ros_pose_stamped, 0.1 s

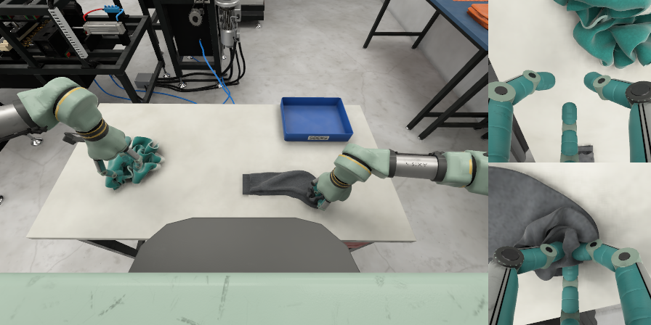R 363 -255 857, 3 2 -100, -82 -58 -4, 6, tips 0 -12 143, 9 5 142, -8 6 142. L 415 344 984, 0 0 -100, 91 42 0, 36, tips 0 26 147, 23 -13 146, -22 -13 147. Base. Head 0 57. Camera 94 1 1504, 54 0 -84, 0 -100 0
right_pose: {position: {x: 0.3633, y: -0.2553, z: 0.8572}, orientation: {x: -0.887, y: 0.460, z: -0.009, w: 0.018}}
right_gripper: {position: 0.0059}
right_thumb: {thumb_x: 0.0000, thumb_y: -0.0125, thumb_z: 0.1432}
right_index: {index_x: 0.0089, index_y: 0.0055, index_z: 0.1421}
right_middle: {middle_x: -0.0081, middle_y: 0.0057, middle_z: 0.1420}
left_pose: {position: {x: 0.4150, y: 0.3443, z: 0.9837}, orientation: {x: 0.539, y: 0.842, z: 0.000, w: 0.002}}
left_gripper: {position: 0.0363}
left_thumb: {thumb_x: 0.0000, thumb_y: 0.0262, thumb_z: 0.1468}
left_index: {index_x: 0.0226, index_y: -0.0132, index_z: 0.1462}
left_middle: {middle_x: -0.0224, middle_y: -0.0132, middle_z: 0.1468}
base: {forward: 0.0000, left: 0.0000, turn_left: 0.000}
head: {pan: 0.000, tilt: 1.000}

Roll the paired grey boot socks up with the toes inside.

right_pose: {position: {x: 0.3646, y: -0.2550, z: 0.8538}, orientation: {x: -0.887, y: 0.461, z: -0.008, w: 0.017}}
right_gripper: {position: 0.0088}
right_thumb: {thumb_x: 0.0000, thumb_y: 0.0058, thumb_z: 0.1325}
right_index: {index_x: -0.0124, index_y: -0.0072, index_z: 0.1259}
right_middle: {middle_x: 0.0138, middle_y: -0.0084, middle_z: 0.1256}
left_pose: {position: {x: 0.4153, y: 0.3441, z: 0.9838}, orientation: {x: 0.539, y: 0.842, z: 0.000, w: 0.001}}
left_gripper: {position: 0.0365}
left_thumb: {thumb_x: 0.0000, thumb_y: 0.0263, thumb_z: 0.1468}
left_index: {index_x: 0.0228, index_y: -0.0132, index_z: 0.1462}
left_middle: {middle_x: -0.0223, middle_y: -0.0132, middle_z: 0.1469}
base: {forward: -0.0001, left: -0.0001, turn_left: 0.000}
